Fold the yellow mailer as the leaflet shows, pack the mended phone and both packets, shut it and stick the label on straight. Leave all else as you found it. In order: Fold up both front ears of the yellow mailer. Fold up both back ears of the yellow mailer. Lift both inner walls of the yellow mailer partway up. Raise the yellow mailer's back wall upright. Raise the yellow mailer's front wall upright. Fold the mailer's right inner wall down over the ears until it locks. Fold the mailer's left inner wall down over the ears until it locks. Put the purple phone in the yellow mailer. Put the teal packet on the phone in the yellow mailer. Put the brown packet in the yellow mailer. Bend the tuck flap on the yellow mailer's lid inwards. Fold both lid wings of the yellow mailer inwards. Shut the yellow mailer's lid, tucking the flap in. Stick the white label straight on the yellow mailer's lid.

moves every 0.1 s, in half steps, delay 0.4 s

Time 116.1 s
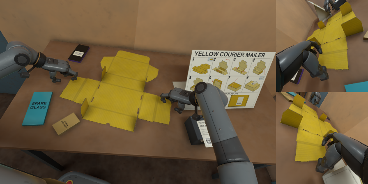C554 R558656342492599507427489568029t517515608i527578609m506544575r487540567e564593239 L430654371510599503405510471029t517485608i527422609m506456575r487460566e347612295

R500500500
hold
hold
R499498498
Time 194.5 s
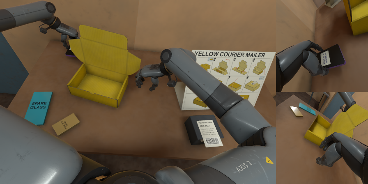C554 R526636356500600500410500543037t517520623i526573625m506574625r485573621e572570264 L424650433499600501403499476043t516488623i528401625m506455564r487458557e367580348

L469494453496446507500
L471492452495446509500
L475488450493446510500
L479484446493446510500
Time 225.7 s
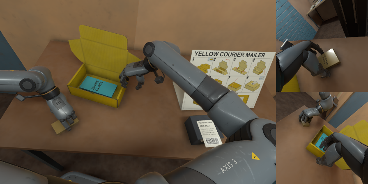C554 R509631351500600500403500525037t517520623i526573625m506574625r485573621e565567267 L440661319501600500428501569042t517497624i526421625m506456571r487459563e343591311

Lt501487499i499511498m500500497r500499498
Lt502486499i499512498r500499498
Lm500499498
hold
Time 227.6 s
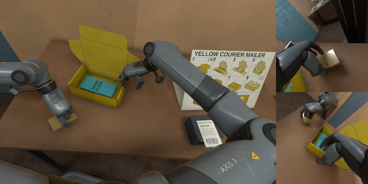C554 R509631351500600500403500525037t517520623i526573625m506574625r485573621e565567267 L440651319502600499428502569035t516491623i526424625m506455563r486457556e341587312

L510490513499486498500
L521478527499470498500
L528472537498458497500
L533470540499450496500
L534470545499446496500
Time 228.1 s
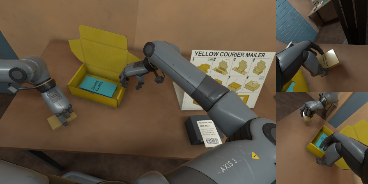C554 R509631351500600500403500525037t517520623i526573625m506574625r485573621e565567267 L440649319502600499428502569035t516491623i526424625m506455563r486457556e341586312

L533472543499446496500
L531474544499446496500
L531476544500446497500
L528480544500446497500
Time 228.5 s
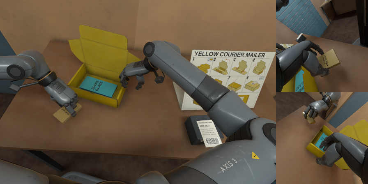C554 R509631351500600500403500525037t517520623i526573625m506574625r485573621e565567267 L446644326504600499410504544035t516491623i526423625m506455563r486457556e340585312

L527486542500446497500
L525490543500446500500
L522494546500446500500
L519498545500446500500t503487499i499511498
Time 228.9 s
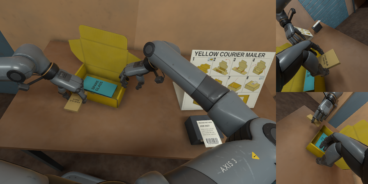C554 R509631351500600500403500525037t517520623i526573625m506574625r485573621e565567267 L453638336506600500400506504035t516491623i526423625m506455563r486457556e341587312

L518502544500446503500
L518504544500446503500
L518502544500446503500
L520500543498446501500e558528516
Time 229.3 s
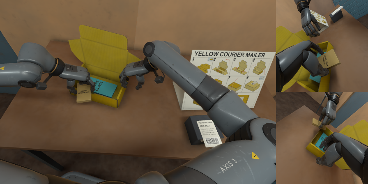C554 R509631351500600500403500525037t517520623i526573625m506574625r485573621e565567267 L459635345507600502405507468035t516491623i526423625m506455563r486457556e347596312

L519498541497446502500e563522520
L517496539497446502500e569518521
L518498537497448502500
L516518531497454502500
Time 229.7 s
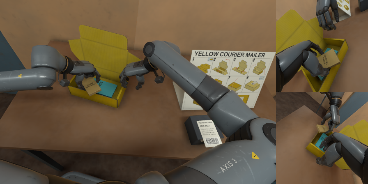C554 R509631351500600500403500525037t517520623i526573625m506574625r485573621e565567267 L463636356504600504430506429035t517490623i526423625m506455563r486457556e357605314

L514542525498464501500
L508568514500480503500
L502580503501494502500
L499564498
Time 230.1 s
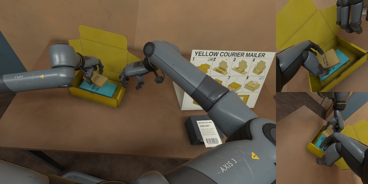C554 R509631351500600500403500525037t517520623i526573625m506574625r485573621e565567267 L467635365502600502464503407035t517490623i526423625m506455563r486457556e371609318

L499538498e495504494
L499524498500500500500
L498518501
L500510500
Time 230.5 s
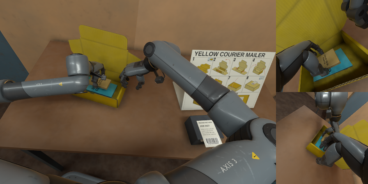C554 R510631351500600500403500525037t517520623i526573625m506574625r485573621e565567267 L469648369500600502481502402035t517490623i526423625m506455563r486457556e378613316

L499504498
hold
hold
R486518485502508509500t500503500i500497500m500497500r500497500 Lt501490500i499508499
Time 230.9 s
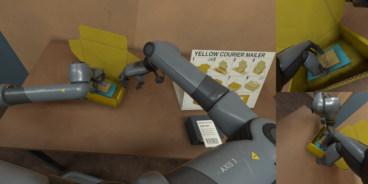C554 R509631351500600500403500525037t517520623i526573625m506574625r485573621e565567267 L469655369500600502481502402035t517491623i526423625m506455563r486457556e378614315

R469536473505514516500t500505500i500495500m500495500r500495500 Lt501497500i500503500
R458546484504510512500t500501500i500499500m500500501 L499500498t500501500i500499500
R457544503t501510498i500495499m500498499 L500490500t500501500i500499500
R470530507501500502500t500502500i500499500m500498500 L500454503t500502500i500499500
